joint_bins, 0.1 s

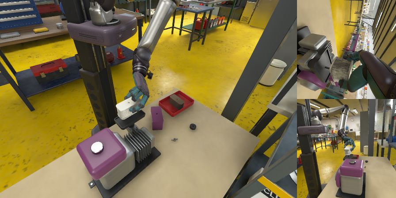R joints -21 76 -34 127 -130 41 153, 342 -271 260, -31 -76 -57, 92 -38 1, 38, tips 15 15 124, 23 69 125, 6 69 125, -10 43 56, -22 42 51. Torso joints 888. Base. Camera 589 -616 674, -32 67 -67, 90 44 1

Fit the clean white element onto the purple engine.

129 131 129 126 129 129 129 62 128 128 128 128 128 128 128 128 128 128 128 128 128 128 128 128 128 128 128
